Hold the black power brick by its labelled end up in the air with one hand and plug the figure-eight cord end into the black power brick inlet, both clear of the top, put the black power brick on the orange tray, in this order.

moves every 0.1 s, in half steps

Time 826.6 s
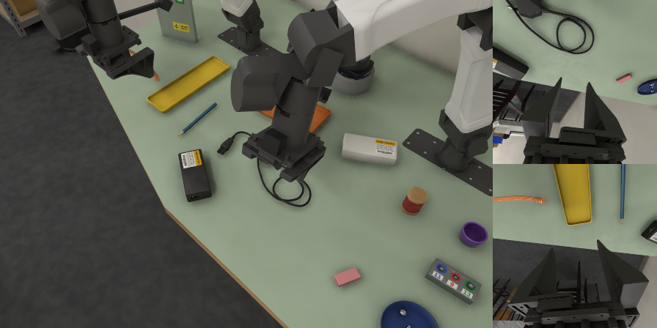C552 R433632418500600499571499430075 L510638349485596477578497438044

L427520595482490512500
L423520593481490511500
L419520595479490513500
L419522595481492514500
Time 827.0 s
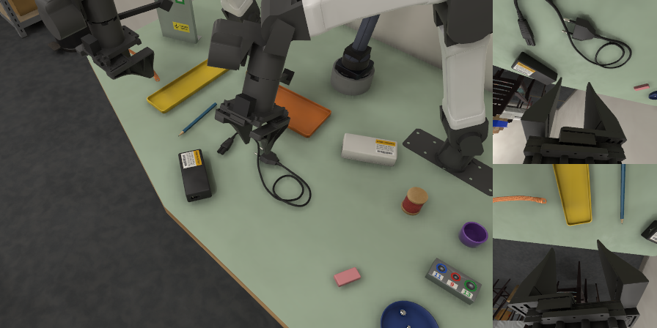C552 R433632418500600499571499430075 L496641366479591465582496443044

L422526592482492512500
L432530584483492511500
L447536573484492509500
L462536554487494508500
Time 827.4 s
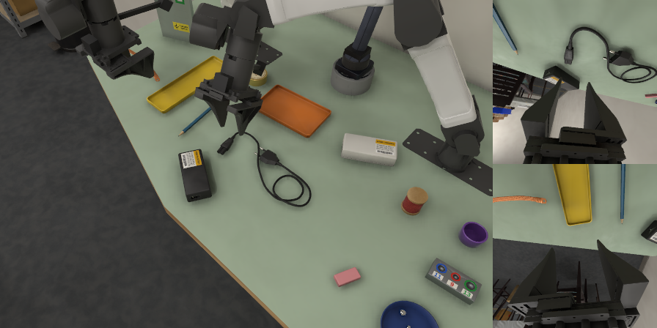C552 R433632418500600499571499430075 L484647382475586455585497447044

L476534532491496506500
L487524516493498503500
hold
hold
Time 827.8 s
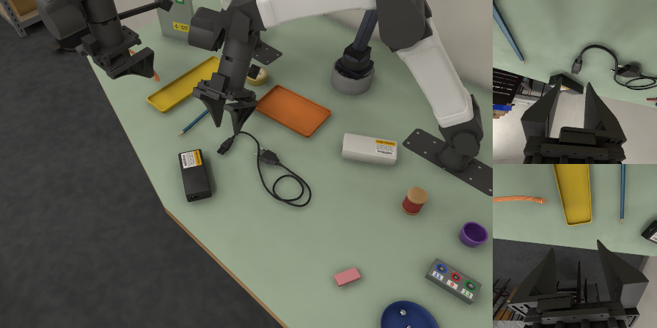C552 R433632418500600499571499430075 L482650385474584452585497448044

hold
L497514493
L497526491502500501500
L497538491
L496540492
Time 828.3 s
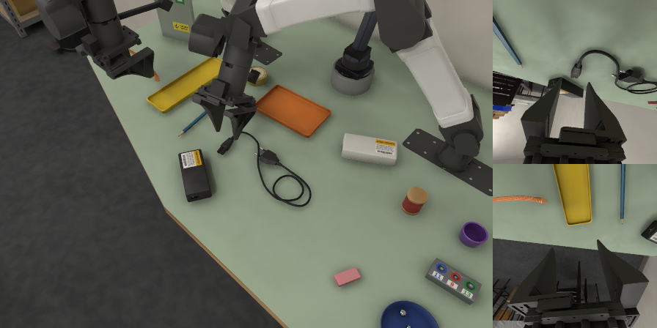C552 R433632418500600499571499430075 L481654384473584452585497448044

L496536495
L498530499503502499500
L502520501
hold
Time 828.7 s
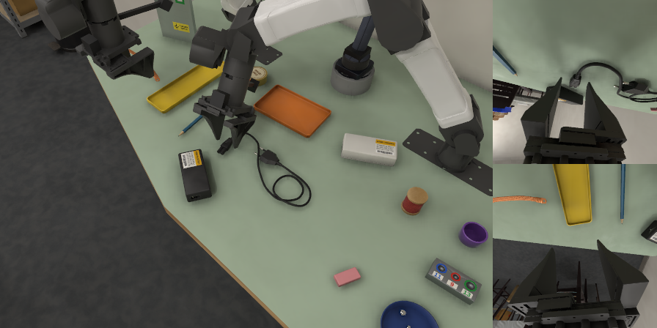C552 R433632418500600499571499430075 L481659383473584453585498447044

hold
hold
L499502502500502500460
L499502502500502500460
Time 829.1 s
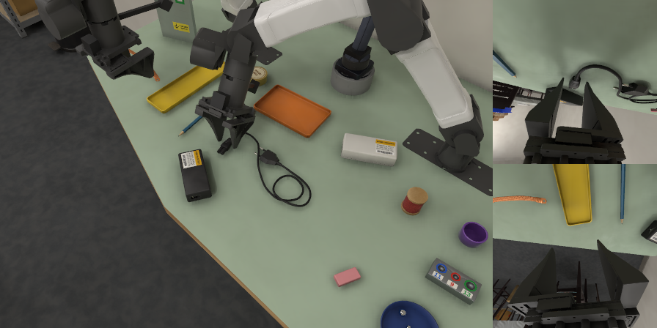C552 R433632418500600499571499430075 L481660383473584453585498447038

L499502502500500500462
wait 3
R501500498 L500500500500502500500
R504502493497496501500 L500488500500506500500
R510504485494492501500 L500476500500512500500
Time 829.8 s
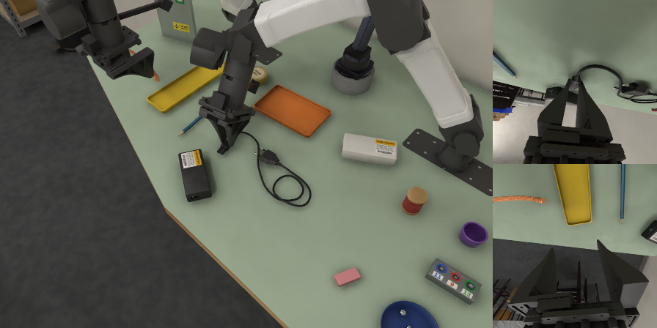C552 R433632417500600499571499430075 L481659383473584453584498446017

R517506471489482502500 L500464500502522501500
R523506458483476503500 L500460500501530503500
R530506448478470504500 L500462500501538503500
R532508445478468504500 L500464500501542503500
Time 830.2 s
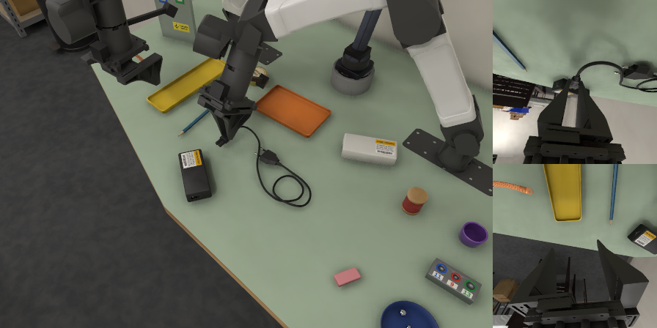C552 R437633411499599490580495440075 L481653383464584459574498433017

R536508442478466504500 L503466499501544503500
R538508443477466506500 L505466496501544503500
R539508442477466506500 L507468493501544503500
R537506441477466506500 L508470491501544503500
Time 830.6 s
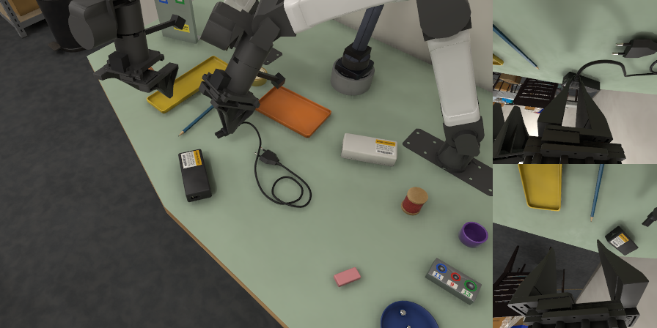C552 R444635400499597476591491460075 L482647382454584471552499415017

R536506442476466503500 L510472492501544503500
R535506444476466503500 L513474492501544503500
R535506444476466503500 L514476490501544503500
R535506444477466506500 L515478488501544503500
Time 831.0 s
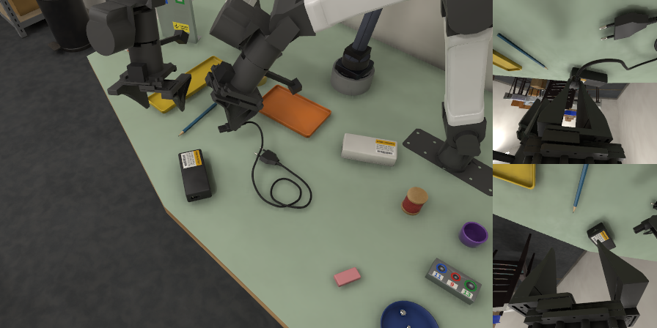C552 R451636390504593462598488481075 L485643381447584485527500404017

R536510442477466506500 L516480487501544503500
R539514442477466506500 L519482486501544503500
R539516442475464505500 L520484484501544503500
R536520447478466504500 L522486486501542503500
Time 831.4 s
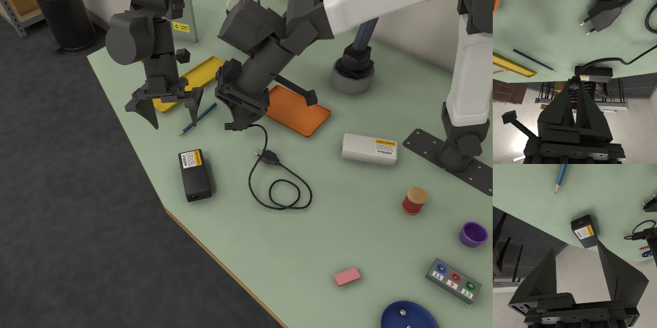C552 R458639379510586451600491504075 L489640378445583501499501400017

R529524457481470504500 L522488486502542504500
R521530468483476503500 L520488484502544504500
R513528480487482501500 L522490486501544503500
R507522490492488502500 L522492486501544503500
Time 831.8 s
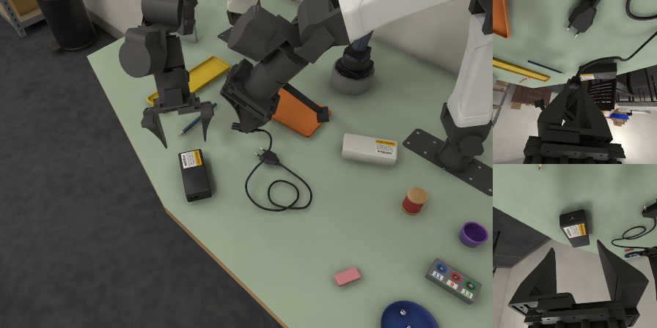C552 R462644373516581444598495521075 L492638375446582517472502404017

R503512495494492501500 L526492483501544503500
R501506498 L526494483501544503500
L527492485501542503500
L527492485502542501500
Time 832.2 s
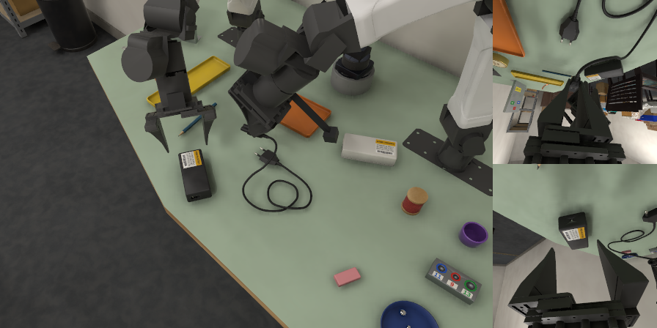C552 R462645373518580443597495524075 L497637372452582532447501415017

L524488485502544501500
L522486486501544503500
L519490486501538503500
L517490489502532501500
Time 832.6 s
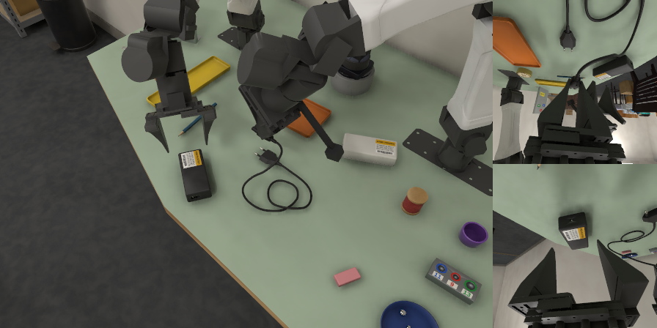C552 R462645373518580443597495524075 L501635369461581544426501433017

L513492492502524501500
L511494495502516501500
L506496499502510501500
hold
